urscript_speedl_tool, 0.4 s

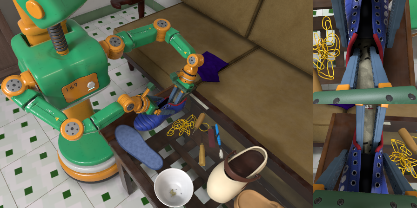R 47 780 643, 66 60 45, 56 0 -83, 73. L 70 791 653, -38 88 -29, -64 -2 77, 21. Camera 1273, 0 77 64, 100 -1 0

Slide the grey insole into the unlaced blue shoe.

speedl(in_tool([0.000, 0.000, 0.000, 0.00, 0.00, 0.00]), a=5) # right
rq_move(52) # right
speedl(in_tool([0.007, 0.001, -0.028, 0.01, -0.34, 0.03]), a=5) # left
rq_move(188) # left
